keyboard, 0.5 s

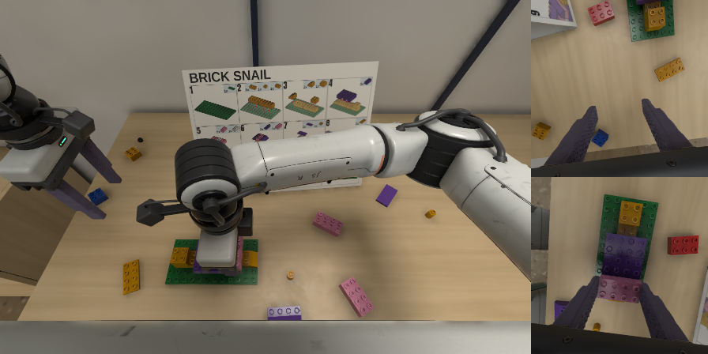R -65 456 145, -1 100 0, 0 0 100, 62. L -320 392 238, 0 100 0, 0 0 -100, 71. Base. Head 0 54. Camera 522, 0 81 58, 100 0 0

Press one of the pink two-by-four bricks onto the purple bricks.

R> f7 x10
